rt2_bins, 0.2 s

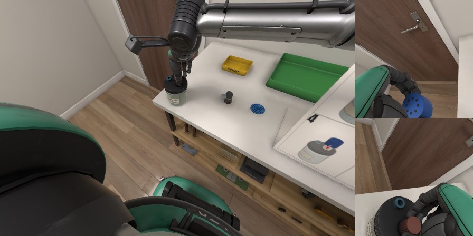R 465 204 117, 0 0 -100, 83 56 0, 21, tips 15 28 124, 21 64 125, 4 64 125, -13 59 122, -28 61 110. L 518 261 386, 0 1 -100, -90 -43 0, 34, tips 16 -22 124, 24 -70 125, 7 -72 125, -11 -44 56, -22 -42 51. Base. Head 26 46. Camera 166 35 395, 45 30 -84, 42 -90 -10

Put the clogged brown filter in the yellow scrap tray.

0 128 128 130 128 128 128 241 128 131 127 128 126 128 128 127 128 128 128 128 128 128 128 128 128 128 128 128 128 206 128 128 128 128 128 128 128 128 128 128 128 128 128 128 128 128 128 128 128 128
